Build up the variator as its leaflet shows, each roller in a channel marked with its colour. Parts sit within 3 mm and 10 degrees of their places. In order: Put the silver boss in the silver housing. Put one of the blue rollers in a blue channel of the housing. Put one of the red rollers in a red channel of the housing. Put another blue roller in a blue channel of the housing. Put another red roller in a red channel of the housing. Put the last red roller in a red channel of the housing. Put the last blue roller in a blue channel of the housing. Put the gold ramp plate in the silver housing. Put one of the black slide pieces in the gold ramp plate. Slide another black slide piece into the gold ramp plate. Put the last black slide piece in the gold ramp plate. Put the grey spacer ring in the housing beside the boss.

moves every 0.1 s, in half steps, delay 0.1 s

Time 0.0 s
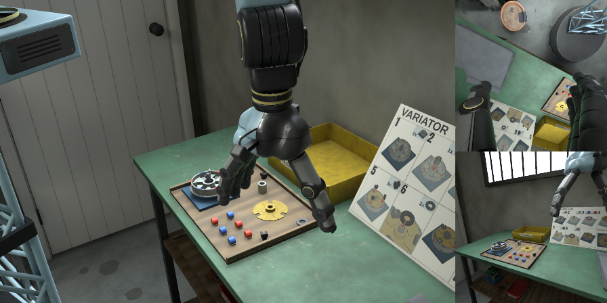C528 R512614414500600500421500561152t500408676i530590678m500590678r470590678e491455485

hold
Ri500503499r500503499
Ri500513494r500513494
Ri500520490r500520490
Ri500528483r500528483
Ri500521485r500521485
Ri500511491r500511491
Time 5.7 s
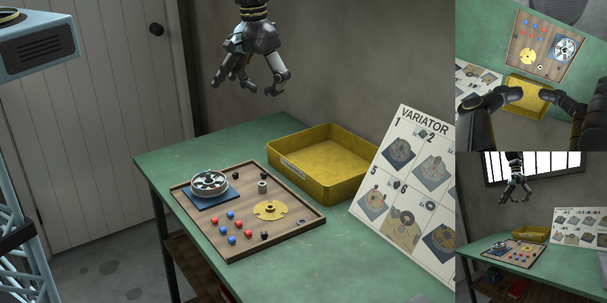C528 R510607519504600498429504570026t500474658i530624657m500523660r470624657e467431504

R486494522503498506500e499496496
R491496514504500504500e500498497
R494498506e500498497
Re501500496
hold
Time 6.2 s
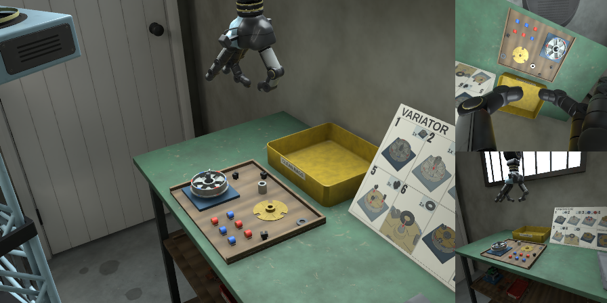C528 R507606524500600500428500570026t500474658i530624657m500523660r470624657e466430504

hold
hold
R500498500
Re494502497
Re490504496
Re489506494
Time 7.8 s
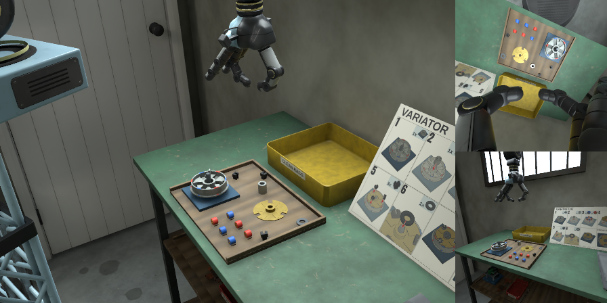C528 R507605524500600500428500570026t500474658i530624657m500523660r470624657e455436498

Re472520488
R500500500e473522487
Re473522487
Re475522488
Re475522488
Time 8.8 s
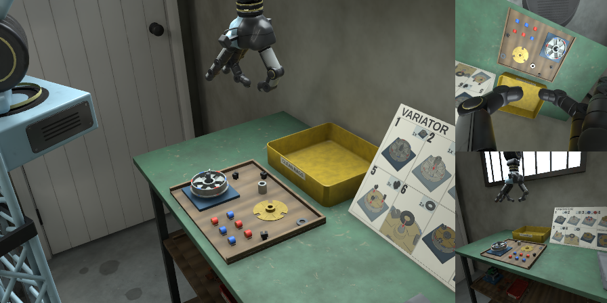C528 R507606524500600500428500570026t500474658i530624657m500523660r470624657e440447492

Re482520493
R500502500e486516494
Re490514496
hold
Re494508497
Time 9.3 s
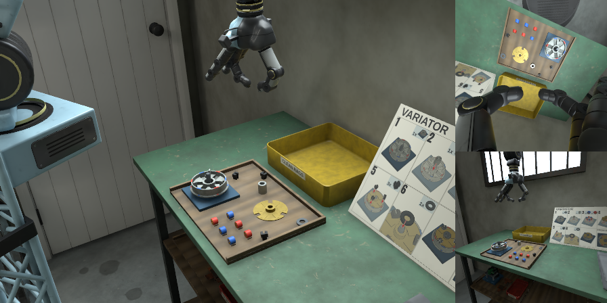C528 R507606524500600500428500570026t500474658i530624657m500523660r470624657e435452490

hold
hold
hold
hold
R500502500
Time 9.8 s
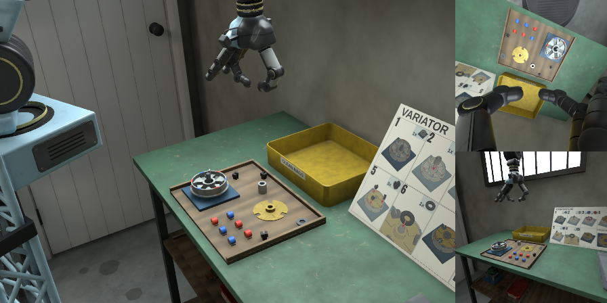C528 R507606524500600500428500570026t500474658i530624657m500523660r470624657e434453489

R500506500
R500516500e500516500
R500528500e497530500
R500538500e497540500
R500544500e503544500
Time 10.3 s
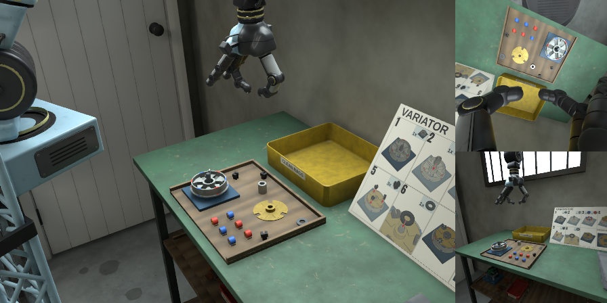C528 R507610524500600500428500570026t500474658i530624657m500523660r470624657e434457489

R500556500e508548503
R500552500e506546503
R500542500e500542500
R500538500e499540499
R500542500e500542500
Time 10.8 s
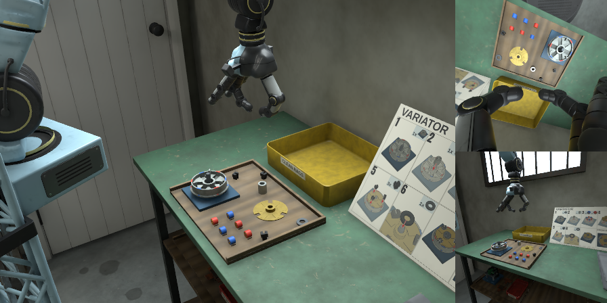C528 R507623524500600500428500570026t500474658i530624657m500523660r470624657e435469490

R500544500e500542500
R500540500e499542499
R499540499e499542499
R500542500e500542500
R500542500e500542500
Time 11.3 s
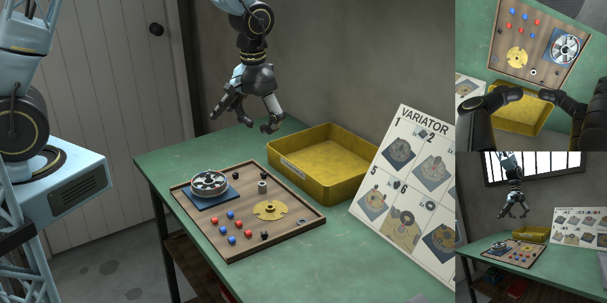C528 R507634524500600500428500570026t500474658i530624657m500523660r470624657e435480490

R500542500e500542500
R500542500e500542500
R500540500e499542501
R500540500e499542501
R500538500e499540499
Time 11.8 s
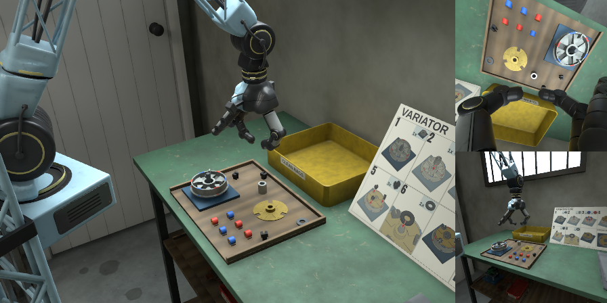C528 R507646524500600500428500570026t500474658i530624657m500523660r470624657e435491490

R500534500e494538497
R500524500e492532497
Re496516499
hold
hold
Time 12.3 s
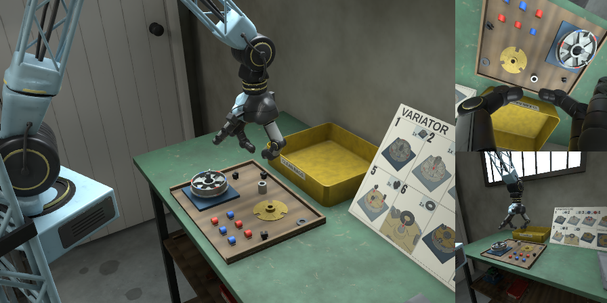C528 R507652524500600500428500570026t500474658i530624657m500523660r470624657e434500489

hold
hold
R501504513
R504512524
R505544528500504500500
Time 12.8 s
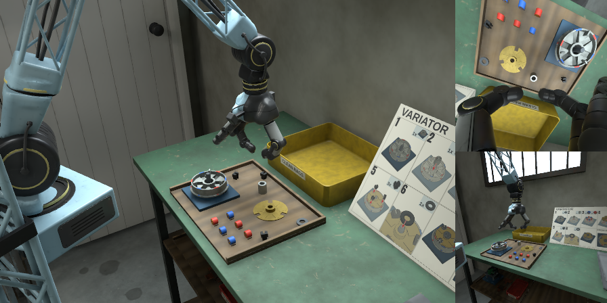C528 R507652526500600500428500570026t500474658i530624657m500523660r470624657e434500490

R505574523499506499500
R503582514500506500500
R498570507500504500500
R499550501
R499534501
